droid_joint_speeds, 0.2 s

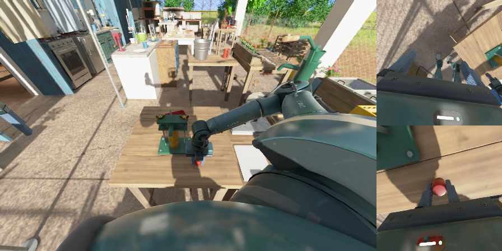R joints 74 66 -108 123 -114 67 99, 328 -266 38, 0 1 -100, -59 -81 0, 31. L joints 109 37 -99 76 104 -97 38, 541 232 329, 0 0 -100, 0 -100 0, 110. Torso joints 418. Base. Head -35 43. Camera 97 -48 571, 59 -42 -69, -58 -82 0

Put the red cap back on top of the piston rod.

[0.56, 0.11, 0.14, 0.22, 0.56, 0.43, -0.11, 1.00, 0.01, 0.00, 0.00, -0.01, 0.00, -0.01, 0.00, 0.00, -0.005, 0.000, 0.000, 0.00, 0.00, 0.00]
